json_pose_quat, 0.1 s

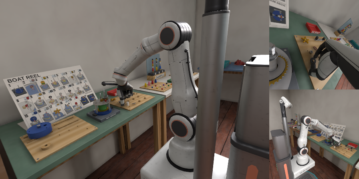R 597 -130 5, 2 -4 -100, 66 -75 4, 10, tips 24 42 154, 25 87 157, 9 61 97, -14 57 87, -30 56 78. Base. Camera -160 533 426, 66 -69 -30, -74 -67 -8
{"arm": {"position": [0.597, -0.130, 0.005], "rotation": [0.021, 0.937, 0.350, 0.005], "gripper": 0.010, "thumb": [0.024, 0.042, 0.154], "index": [0.025, 0.087, 0.157], "middle": [0.009, 0.061, 0.097], "ring": [-0.014, 0.057, 0.087], "little": [-0.030, 0.056, 0.078]}, "base": [0.000, 0.000, 0.000]}

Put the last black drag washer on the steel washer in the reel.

{"arm": {"gripper": 0.000, "thumb": [0.025, 0.046, 0.153], "index": [0.026, 0.084, 0.156], "middle": [0.009, 0.061, 0.094], "ring": [-0.014, 0.058, 0.085], "little": [-0.029, 0.057, 0.076]}}
